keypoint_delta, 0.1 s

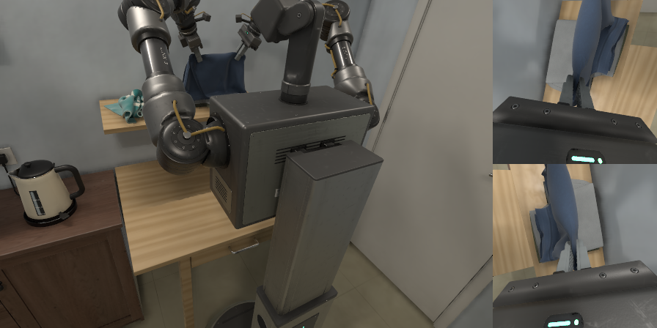R -24 240 1241, -51 85 10, -45 -37 82, 8. L -179 240 1157, 20 85 49, 44 37 -82, 9. Base. Camera 1623, 4 54 84, 100 -7 0

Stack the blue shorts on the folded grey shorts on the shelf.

R495518514494496507499498500 L494519514494498509498500501 B500500500
